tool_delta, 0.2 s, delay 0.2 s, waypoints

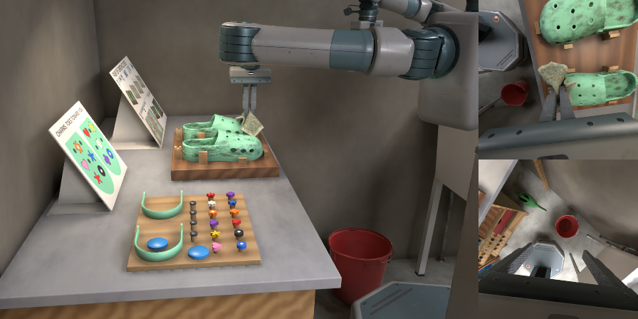R 461 252 1713, 0 100 0, 80 0 60, 128. L 34 387 1485, -1 100 3, -99 -1 -11, 9. Base. Camera 501, 0 34 94, 100 0 0

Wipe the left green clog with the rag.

R500501500500500500500 L450476516502513500496 B500500500
